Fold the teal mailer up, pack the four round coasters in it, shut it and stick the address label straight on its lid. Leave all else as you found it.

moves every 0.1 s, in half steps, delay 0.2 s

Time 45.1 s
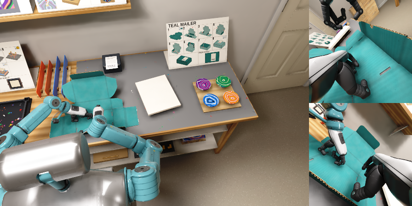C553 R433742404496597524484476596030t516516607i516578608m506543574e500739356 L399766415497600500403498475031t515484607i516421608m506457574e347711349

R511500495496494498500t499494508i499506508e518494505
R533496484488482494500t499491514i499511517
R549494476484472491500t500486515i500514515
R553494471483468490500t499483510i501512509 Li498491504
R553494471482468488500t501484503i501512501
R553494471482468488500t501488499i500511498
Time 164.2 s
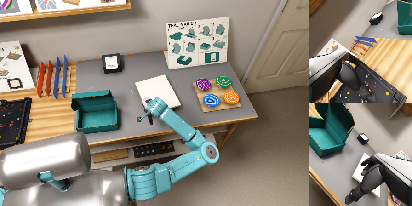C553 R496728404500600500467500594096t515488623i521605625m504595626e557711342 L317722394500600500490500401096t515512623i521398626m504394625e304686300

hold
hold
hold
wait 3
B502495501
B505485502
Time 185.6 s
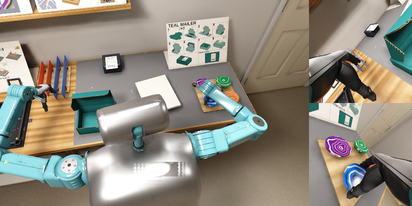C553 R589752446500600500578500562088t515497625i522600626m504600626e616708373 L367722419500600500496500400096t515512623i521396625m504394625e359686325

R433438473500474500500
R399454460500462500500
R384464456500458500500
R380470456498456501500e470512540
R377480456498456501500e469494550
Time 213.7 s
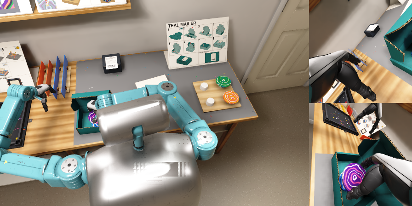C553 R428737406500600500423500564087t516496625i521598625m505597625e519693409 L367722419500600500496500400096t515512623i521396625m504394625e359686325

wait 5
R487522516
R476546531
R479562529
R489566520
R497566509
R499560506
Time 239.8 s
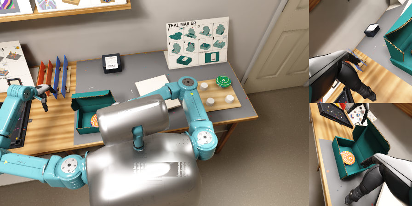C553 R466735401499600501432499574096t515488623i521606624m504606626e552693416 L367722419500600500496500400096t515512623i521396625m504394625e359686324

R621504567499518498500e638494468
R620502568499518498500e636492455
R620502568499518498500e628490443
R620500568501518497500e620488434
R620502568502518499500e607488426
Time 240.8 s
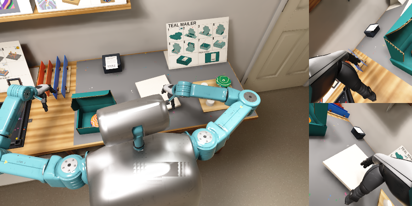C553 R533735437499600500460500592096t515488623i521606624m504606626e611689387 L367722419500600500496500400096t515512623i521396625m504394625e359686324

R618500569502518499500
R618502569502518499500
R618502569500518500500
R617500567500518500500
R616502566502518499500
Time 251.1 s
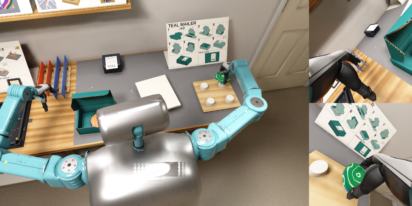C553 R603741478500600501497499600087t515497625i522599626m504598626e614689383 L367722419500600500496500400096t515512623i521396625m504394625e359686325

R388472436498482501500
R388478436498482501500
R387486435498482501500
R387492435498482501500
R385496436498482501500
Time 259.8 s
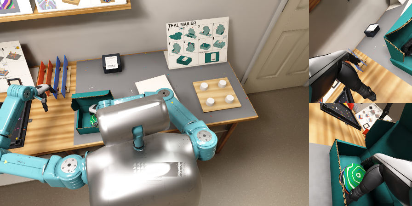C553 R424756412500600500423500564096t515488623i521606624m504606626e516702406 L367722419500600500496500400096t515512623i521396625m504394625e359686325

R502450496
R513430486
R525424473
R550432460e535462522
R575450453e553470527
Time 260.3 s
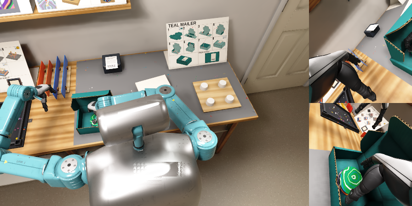C553 R428741408499600500423499564096t515488623i521606624m504606626e518696408 L367722419500600500496500400096t515512623i521396625m504394625e359686324

R594466460e568482528
R603478473e579492526
R608484481e588494522
R605486486e586494516
R568492492
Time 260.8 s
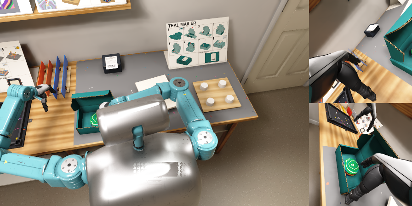C553 R451734400499600501423499564096t515488623i521606624m504606626e537692415 L367722419500600500496500400096t515512623i521396625m504394625e359686324

R525498497
hold
hold
hold
hold
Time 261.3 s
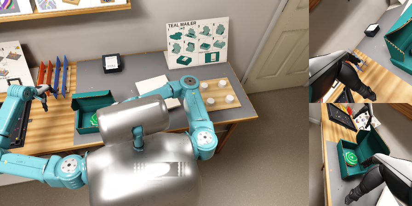C553 R459733399500600500423500564096t515488623i521606624m504606626e544691416 L367722419500600500496500400096t515512623i521396625m504394625e359686324

hold
L499500498
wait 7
B500501500
B498507499
B496517497
B493530494
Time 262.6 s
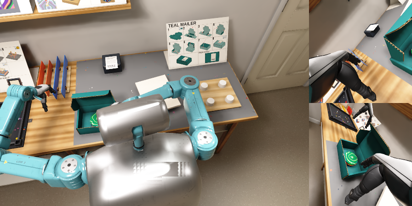C553 R459733399500600500423500564096t515488623i521606624m504606626e543691416 L367722419500600500495500400096t515512623i521396625m504394625e358686324

B490542491
B488552490
L497500499 B487558489
B486560488
B486560488
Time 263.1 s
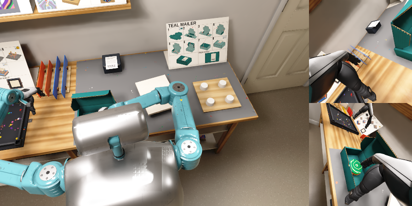C553 R437733388500600500426500567096t515488623i521606624m504606626e525691404 L345722412500600500492500400096t515512623i521396625m504394625e337686318

B487556489
B489549490
B491540492
B493529494
B496516497
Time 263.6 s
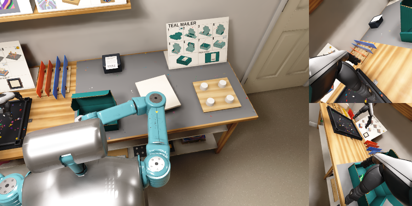C553 R416733379500600500428500569096t515488623i521606624m504606626e502691390 L325722406500600500488500401096t515512623i521396625m504394625e311686312

hold
hold
hold
hold
hold
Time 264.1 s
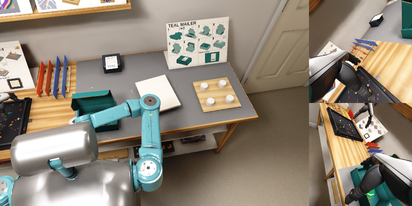C553 R413733378500600500428500570096t515488623i521606624m504606626e499691388 L323722405500600500488500401096t515512623i521396625m504394625e307686311

hold
hold
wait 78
R543488526503496505500t500503501i500496501m500496500 L536498502503512498500t500491502i500504501m500504500
R585476553506492508500t500509501i500491501m500491499 L573494503509522496500t500486502i500509501m500509500
R608470564507490510500t500511501i500488501m500489500 L594492506512528496500t500485501i500510500m500512500
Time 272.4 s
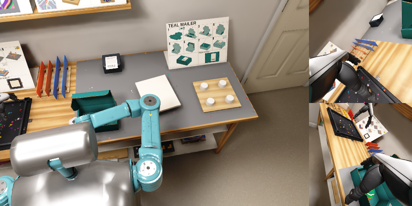C553 R413732378499600500428499569096t515488623i521606624m504606626e503691388 L323722405500600500487500401096t515512623i521396625m504394625e307686311

R606472563508490509500t500512500i500488500m500488500 L591492505511528495500t500489500m500512500
R604472562508490509500t500511500i500488500m500488500e636488447 L586494504510528493500t499491499i500502498m500512500
R605470564507490510500t500512500i500488500m500488500e630484435 L588494505512528492500t499491500i500506499m500512500
R606470565507490510500t500503500i500499500m500499500e615486428 L591494505513528494500t500495500i500511500m500506500
R605472564507490510500t500512500i500494500m500497500 L588494505511526495500t500496500i500510500m500505500
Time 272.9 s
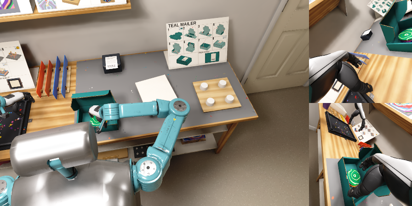C553 R440725395490599507423488562068t515505624i521587625m504588625e540689377 L346720406506599509463511408068t515492624i521408626m504412625e308687315

R605472564508490509500t500501500i500498500m500498500 L587494506511526495500t500496500i500501500m500502500
R601472566508490509500t500504500i500496500m500495500 L588492507511528495500t501483498i500506500m500507499
R578478575508490509500t500503500i500497500m500499500 L585494514511526495500t500499500i500502500m500501500e517504542
R547484586506492508500t501518498i500489499m500495499 L577496527508524494500t501489498i500511498m500505499
R499494593t500501500i500499500m500498500 L556498553507516495500t500508501i500499500m500499501
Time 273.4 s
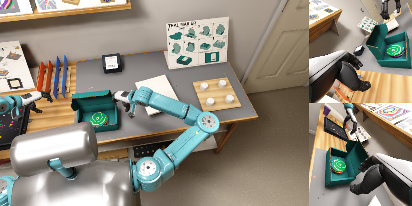C553 R468717414479597513419476553054t515513625i521581626m504583625e559688360 L372718409514597518441523423043t515479624i521421626m504421625e311690324

R458506590t500496500i500503500m500498500 L540500572m500499500
R433514575e431506565 L534502571
R431514555502500499500e434500555 L540504558
R435514523 L546510531
R441516495 L551514511
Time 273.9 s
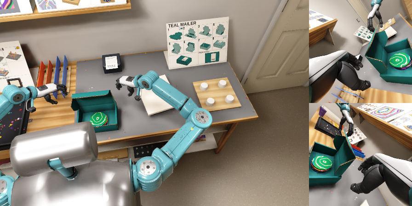C553 R461717434477597513418474551051t515515624i521580625m504580625e546689373 L384718423518597519436526428051t515486625i521420626m504420625e321691340

R443516481 L554514497
R448514480 L553514495
R466510487 L534510496
hold
hold
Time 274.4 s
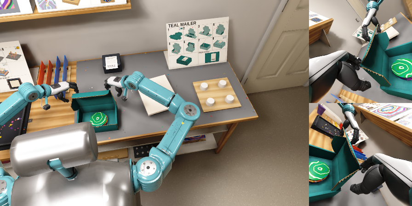C553 R447721433477596513418474551051t515514624i521580625m504580625e538691378 L397721425517597520436526428052t515486625i521420626m504420625e326693346

hold
R500500500
hold
hold
R501500502
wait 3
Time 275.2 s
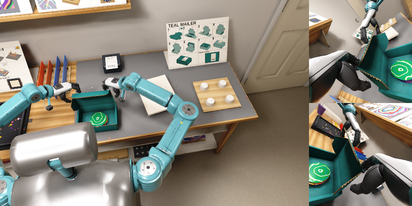C553 R446721433477596514418474551051t515514624i521580625m504580625e538691378 L397721425517596520436526428052t515486625i521420626m504420625e326693346

R487504495500498500500 L513504501498502501500
R474508491499494498500 L524508500498504501500
R472508490499492498500 L526508499500506500500e511498512
R480504492501492502500 L519504496502508499500
R491502487505490507500 L512502489505510494500
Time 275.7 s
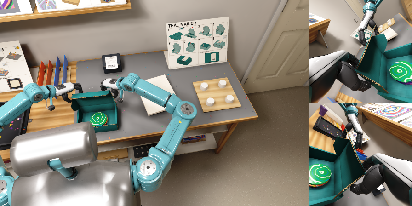C553 R442723431478597512416474548053t515512624i521580625m504580625e536691379 L402722425518597519434526430053t515488625i521420626m504420625e328693348

R500506478506488513500 L505506479510512490500t500499499
R505510472507486517500 L502510472513516486500t501498499
R506514467508482519500t501502500 L503514466513518484500
R507518464509480520500e534528472 L504518463512520482500
R508520463508480522500t501503500e531530471 L503522462512522482500
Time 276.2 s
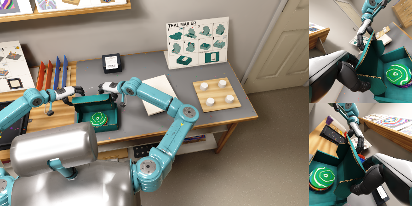C553 R442724426466593515415463536053t514512624i521580625m504580625e541696375 L403724420529593524429538440053t514487624i521420626m504420625e324698342

R509524467506478520500t502503500 L502522464513522484500
R507526471504476517500 L503524469510522486500
R505526475502476513500i500499500 L502526474506524488500
R504528478501474512500 L501528477505526489500t501499501
R504528481501474509500 L501528480503526491500i501501499
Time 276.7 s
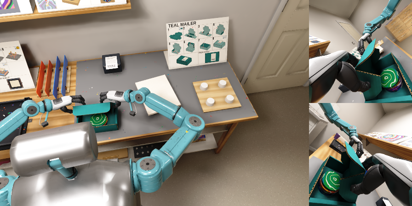C553 R443730417449585510417448517052t515513624i521581625m504580625e546706369 L405730411546585525425552459053t515487624i521419626m504420625e321708334

R503524483502478506500 L501524484503524493500
R500514490501486504500 L503514491t501498500
L502506496
L501502497500502500500
Ri500499500
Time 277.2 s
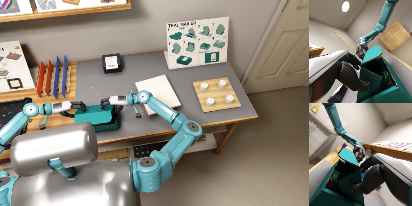C553 R444734414443582502418443504052t515513624i521581625m504580625e544713367 L405734408554582519423557472052t515487625i521419625m504420625e324714334

R500500500 L500500500
Li500501501
R509490503t501495500i501505500m500506500
R527474511t501494500i501507500 Li500502501
R532452512499502498500t501493500i500506500
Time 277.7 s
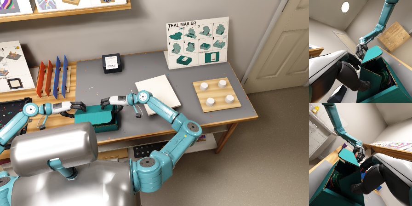C553 R445733414443582502418443504057t516511624i521583625m504583625e544713367 L405734408554582519423557473052t516486624i521419626m504420625e324714334

R523432506497506495500t499497500i500502500e519454504 Lt500499500
R507434495492516488500
R491456487485532479500
R483480483480542470500
R479490480477546470500 Lt500499500i500502499
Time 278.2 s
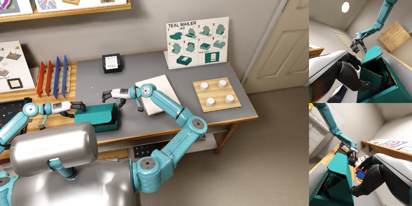C553 R448720413454589504414454521064t515507624i522587625m504586625e549701368 L405734408554582519423557473052t515487625i521420626m504420625e324714334

R478494482477548470500
R477496484478548472500
R478498486478548472500
R478500486478548469500
R477498484478548469500
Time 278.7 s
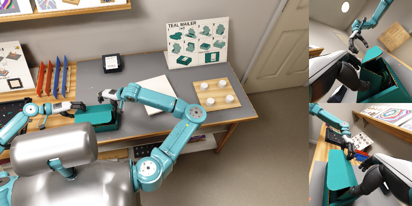C553 R443719409481598499424486563064t515507624i522587625m504586625e543686375 L405734408554582519422557473052t515487625i521420625m504420625e324714334

R475498485478548469500
R477502484477548470500
R475504485477546470500e408458529
R471510486482538474500
R462518487490524482500
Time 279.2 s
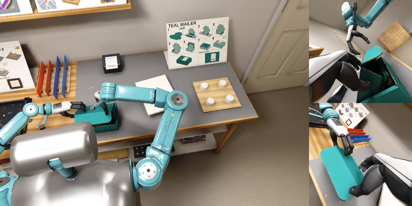C553 R439720405502599484454516587064t515507624i522587625m504586625e522676385 L405734408554582519422557473052t515487625i521420625m504420625e324714334

R464520491494512492500
R482512495
hold
Lt499499500i501502501
hold
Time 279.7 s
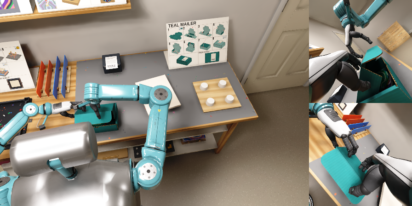C553 R433723403509597478466524591064t515507624i522587625m504586625e511675387 L405734408554582519422557473052t515487625i521420625m504420625e324714334

R498502501t500503500i500497500m500497500 Li500501500m500502500
R499510503t500505500m500499500 Lt500500499m500505501
R501520504t500515500i499491500m500495500 Li500500499
R501524504t500504500i500498500m500499500 Lm500505500
R501524504503500501500t500497500i500501500 L498498501m500506499
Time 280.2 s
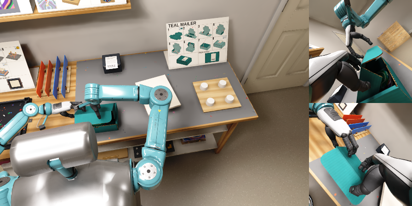C553 R433725403508597478466524591056t515513624i521583625m504584625e511676387 L405734408554582519422557473051t515487624i521419625m504424626e324714334

R502520496511498505500 L482482510t500499501m500506500
R503514491517498507500i500502500 L465464527m500505500
R504512488522498507500i500501500 L461464563m500505500e516478537
R504514488522498507500 L473478594498498504500m500506500e541476566
R503514491517498507500 L510498602491492518500m500505500e558464584
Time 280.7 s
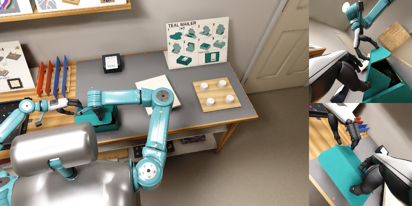C553 R433729402505599489464512593059t515510624i521585625m504584625e514679387 L399729414554582519422557473046t515487625i521420625m504432625e325712337

R503510493515500507500 L551512591482484534500m500505500e569448589
Ri500499500 L580524571479478546500m500505500e577434588
L595532556476476550500m500505500e593430582
L596540548478476552500m500505500
R500502500 L589550541478478549500m500506500
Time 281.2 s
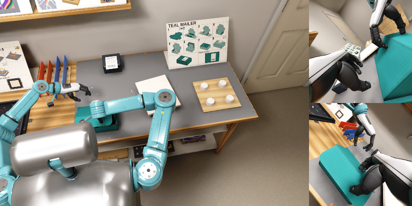C553 R433731401500600500463500593059t515510624i521584625m504584625e516681387 L411733435525596509415527456042t515487625i521420625m504440626e344698359

Ri500498500 L559568525487484534500m500506500
L528580510495492518500m500506500
Rm500499500 L509576496t501491499i500505500m500502499
L505558487t502475495i499515498m500506496
L505532482t500494500i500504501m500502500
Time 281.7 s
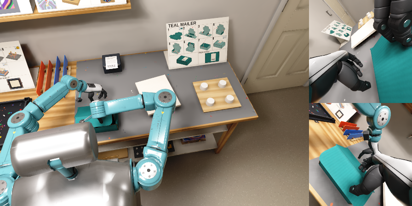C553 R433731402500600500463500593059t515510624i521584625m504584625e516681387 L423752439500600500417500445032t515482624i521422625m504448625e365697368

L502512479t499497501i500503501
Ri500498500 Lt499501502i500501501
L501500494i500505500
Lt501494500i500505500
Lt501494500i500505500
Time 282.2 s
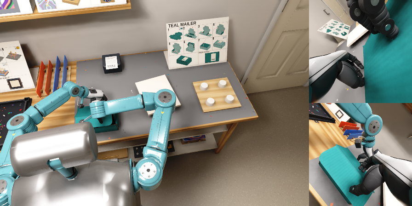C553 R433731401500600500463500593059t515510624i521584625m504583625e516681387 L424754436500600500417500445017t514472624i521431625m504450625e362699367

Lt501494500i500505500
Lt500495500i500505500
Ri501498500 Lt500495500i500505500
L501500502t500495500i500505500
Lt500495500i500505500
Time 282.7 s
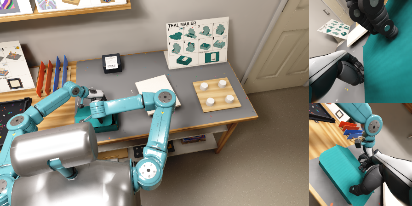C553 R433731402500600500463500593059t515510624i521584625m504583625e516681387 L424754436500600500417500445006t515465624i521438626m504450625e362699367

Lt500495500i500506500
Ri500498500 Lt500495500i500506500
Li500506500
Lt500495498i500504499m500501499
R499504498509498503500t500505500i500499500m500495500 Lt502481492i499512495m500506497
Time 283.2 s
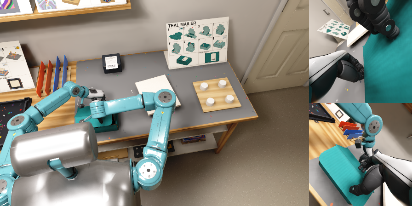C553 R433731402500600500463500593058t515510624i521583625m504583625e516681387 L424754436500600500417500445000t515458625i521446626m504450626e362699367

R501508497527496511500 Lt503476489i499515493m501508496
R502512496540494516500m499500500e519518496 Lt502485495i499509496m500504498
R503514498545494520500t500504500m500502500e521528495 Lt501495498i500503498m500501499
R503512498545492520500t500505500i500496500m500498500e520536494 Lt500500499i500500499m499499500
R504512499544490521500t500505500i500495500e523542491 Lt500500499
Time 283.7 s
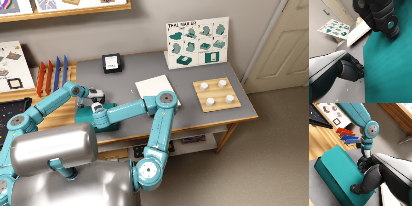C553 R433733402490597524461474588053t515514624i521583625m504581625e519684386 L424754436500600500417500445000t515455624i521447625m504451625e362699367

R502510503529490514500t500505500m500495500 L500500500i500501500
R498512511505494504500t500505500i500496500m500496500
R495510518488498494500t500505499i500496499m500496499 Li499502500m501501500
R495510521480502489500t500505499i500495500m500496500
R497512514t500506499 Lt500498500
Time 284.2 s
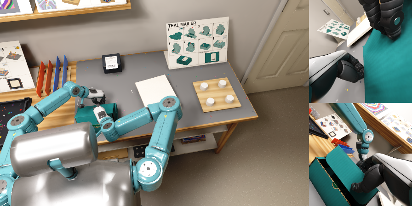C553 R433735404482591536458459581043t515518624i521577625m504575625e522689385 L424754436500600500417500445000t515456623i522446626m504450625e362699367

R500518500501500502500m500498500 Li500502499
R503522491512498506500i500498500
R504524488516496509500
R503520491513496505500 L500500500
R501512494507498503500
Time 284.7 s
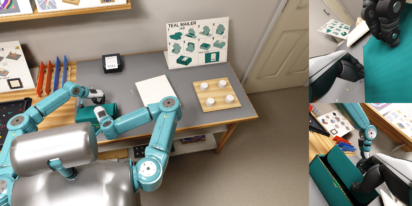C553 R433739404479590539459455580041t515519624i521576625m504574625e523692384 L424754436500600500417500445000t515456624i522446625m504450625e362699367

hold
R500502500500500500500t500503500
Rt500502500i500499500
R499502498t500501500m500499500e497494502 Lt500497499
R493504493496500498500t500501500i500499500 Li499503499
